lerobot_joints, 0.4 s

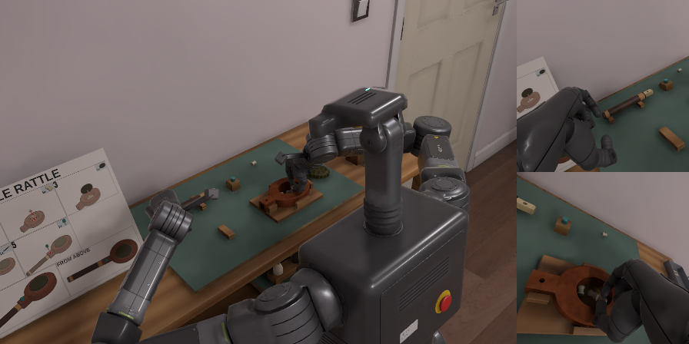R joints 87 54 -77 124 51 -92 86, 487 -214 53, 2 4 -100, 95 -33 0, 1, tips 18 34 106, 19 55 109, 7 44 64, -10 42 57, -22 42 52. L joints 65 56 -46 127 49 -65 61, 508 145 134, 27 -38 -88, -94 11 -33, 19, tips 17 -23 107, 17 -71 107, 6 -44 74, -10 -40 66, -21 -39 60. Torso joints 210. Base. Camera -379 615 950, 64 -51 -57, -65 -76 -3
{"right_j1.pos": 87.1, "right_j2.pos": 53.8, "right_j3.pos": -77.4, "right_j4.pos": 123.6, "right_j5.pos": 50.5, "right_j6.pos": -92.3, "right_j7.pos": 85.9, "right_grip.pos": 1, "right_thumb_x.pos": 17.8, "right_thumb_y.pos": 33.9, "right_thumb_z.pos": 106.3, "right_index_x.pos": 18.5, "right_index_y.pos": 55.1, "right_index_z.pos": 108.9, "right_middle_x.pos": 6.5, "right_middle_y.pos": 44.4, "right_middle_z.pos": 64.0, "right_ring_x.pos": -10.1, "right_ring_y.pos": 42.5, "right_ring_z.pos": 57.0, "right_little_x.pos": -21.8, "right_little_y.pos": 41.6, "right_little_z.pos": 51.9, "left_j1.pos": 64.8, "left_j2.pos": 55.8, "left_j3.pos": -46.2, "left_j4.pos": 127.3, "left_j5.pos": 49.1, "left_j6.pos": -64.9, "left_j7.pos": 61.4, "left_grip.pos": 20, "left_thumb_x.pos": 17.3, "left_thumb_y.pos": -23.1, "left_thumb_z.pos": 106.7, "left_index_x.pos": 16.9, "left_index_y.pos": -70.5, "left_index_z.pos": 107.5, "left_middle_x.pos": 6.4, "left_middle_y.pos": -43.8, "left_middle_z.pos": 74.2, "left_ring_x.pos": -9.7, "left_ring_y.pos": -40.3, "left_ring_z.pos": 65.6, "left_little_x.pos": -21.2, "left_little_y.pos": -39.0, "left_little_z.pos": 59.5, "t1.pos": 209.8, "forward.pos": 0.0, "left.pos": 0.0, "turn_left.pos": 0.0}

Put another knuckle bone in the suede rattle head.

{"right_j1.pos": 87.1, "right_j2.pos": 53.8, "right_j3.pos": -77.4, "right_j4.pos": 123.6, "right_j5.pos": 50.5, "right_j6.pos": -92.3, "right_j7.pos": 85.9, "right_grip.pos": 11, "right_thumb_x.pos": 17.3, "right_thumb_y.pos": 25.7, "right_thumb_z.pos": 106.3, "right_index_x.pos": 17.0, "right_index_y.pos": 65.2, "right_index_z.pos": 108.3, "right_middle_x.pos": 6.5, "right_middle_y.pos": 44.3, "right_middle_z.pos": 67.1, "right_ring_x.pos": -10.0, "right_ring_y.pos": 41.8, "right_ring_z.pos": 59.1, "right_little_x.pos": -21.8, "right_little_y.pos": 40.4, "right_little_z.pos": 53.1, "left_j1.pos": 64.8, "left_j2.pos": 55.8, "left_j3.pos": -46.3, "left_j4.pos": 127.3, "left_j5.pos": 49.1, "left_j6.pos": -64.9, "left_j7.pos": 61.4, "left_grip.pos": 20, "left_thumb_x.pos": 16.4, "left_thumb_y.pos": -22.6, "left_thumb_z.pos": 107.0, "left_index_x.pos": 16.7, "left_index_y.pos": -70.7, "left_index_z.pos": 107.3, "left_middle_x.pos": 6.5, "left_middle_y.pos": -43.4, "left_middle_z.pos": 73.8, "left_ring_x.pos": -9.7, "left_ring_y.pos": -40.5, "left_ring_z.pos": 65.2, "left_little_x.pos": -21.0, "left_little_y.pos": -39.0, "left_little_z.pos": 59.5, "t1.pos": 209.8, "forward.pos": -0.1, "left.pos": 0.0, "turn_left.pos": 0.0}
